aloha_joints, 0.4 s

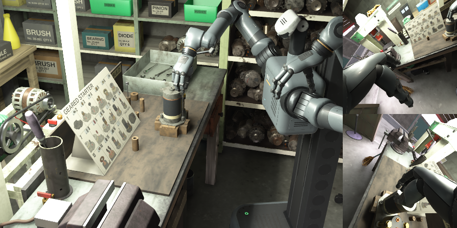R joints 127 85 -103 131 112 -43 14, 490 -77 1027, 4 3 -100, 61 79 4, 19, tips 17 29 123, 25 65 125, 6 64 124, -13 40 67. L joints -66 83 136 114 126 -115 25, 207 422 1249, 0 1 -100, -100 0 0, 96, tips 17 13 122, 29 -106 123, 6 -107 125, -18 -107 121. Torso joints 515. Base. Camera 675 1584 1848, -7 -87 -49, -100 8 -1
[-1.145, 1.452, 2.379, 1.993, 2.191, -2.011, 0.428, 1.00, 0.017, 0.013, 0.122, 0.029, -0.106, 0.123, 0.006, -0.107, 0.125, -0.018, -0.107, 0.121, 2.214, 1.491, -1.804, 2.279, 1.955, -0.758, 0.246, 0.19, 0.017, 0.029, 0.123, 0.025, 0.065, 0.125, 0.006, 0.064, 0.124, -0.013, 0.040, 0.067, 0.515, 0.000, 0.000, 0.000]

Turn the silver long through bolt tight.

[-1.144, 1.448, 2.375, 1.994, 2.191, -2.010, 0.425, 1.00, 0.017, 0.013, 0.122, 0.029, -0.106, 0.123, 0.006, -0.107, 0.125, -0.018, -0.107, 0.121, 1.778, 1.310, -1.326, 1.881, 2.465, -1.184, -0.796, 0.20, 0.016, 0.029, 0.123, 0.025, 0.064, 0.124, 0.006, 0.064, 0.124, -0.013, 0.040, 0.067, 0.516, 0.000, 0.000, 0.000]
